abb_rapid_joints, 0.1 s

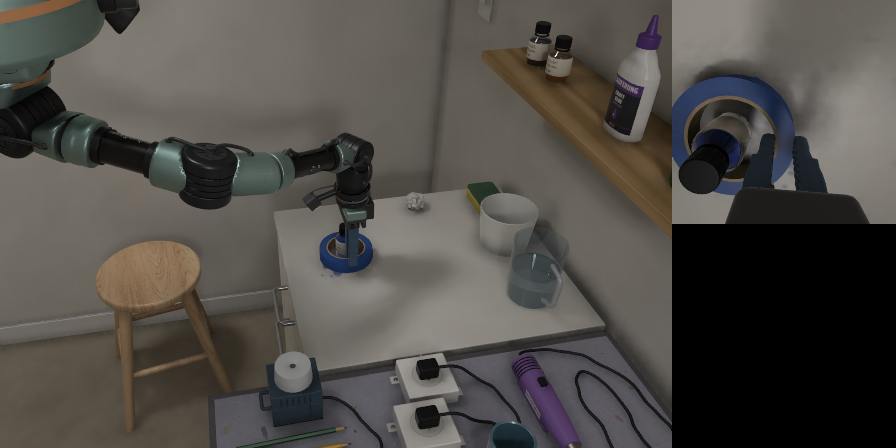R joints 31 79 -99 64 84 -78 35, 584 18 35, 0 0 -100, 0 -100 0, 15. Torso joints 537. Camera 362 -949 833, 16 80 -58, 98 -20 -1
MoveAbsJ [30.9,79.1,-98.6,64.5,83.7,-77.7,35.1], vmax, fine, tool0;
g_MoveTo 15.5;
Set_torso [536.6];

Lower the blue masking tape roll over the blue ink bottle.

g_MoveTo 26.5;
